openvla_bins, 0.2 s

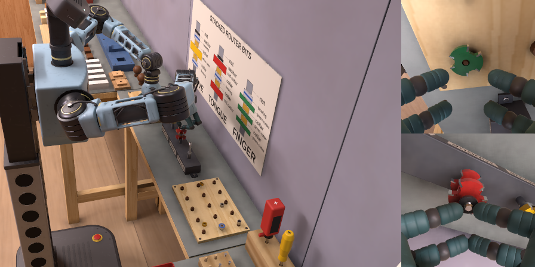R -58 -26 1695, -2 74 67, -71 -48 51, 8, tips 19 -12 109, 19 12 109, -19 7 108, -19 -7 108. L -208 -90 1879, -6 91 42, 98 -4 21, 33, tips 19 25 109, 19 -25 110, -19 -24 109, -19 24 109. Base. Camera 1044, 9 -82 -57

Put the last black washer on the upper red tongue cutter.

129 130 129 126 146 140 0 128 128 128 128 128 128 128 128 128 128 128 128 128 128 128 128 128 128 77 128 128 128 128 128 128 128 128 128 128 128 128 128 128 128
